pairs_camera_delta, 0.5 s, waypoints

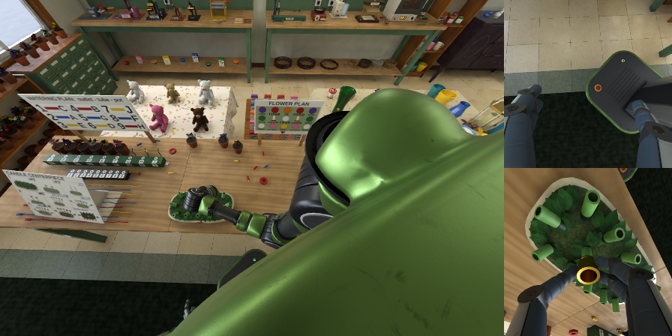R -222 178 898, -17 44 88, -60 66 -45, 21, tips 0 -21 145, 12 18 146, -12 16 146. L -261 714 858, 5 9 99, 98 16 -7, 126, tips 0 75 145, 12 -74 147, -12 -74 147. Base. Head -42 57. Camera 1811, 0 -53 -85

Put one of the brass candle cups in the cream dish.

R: position x=+0 y=+2 z=+3 grip=+3 thumb thumb_x=+0 thumb_y=-2 thumb_z=+0 index index_x=+0 index_y=+2 index_z=+0 middle middle_x=+0 middle_y=+2 middle_z=+0 | L: position x=+0 y=+0 z=+0 | base forward=+0 left=+0 turn_left=+0.0
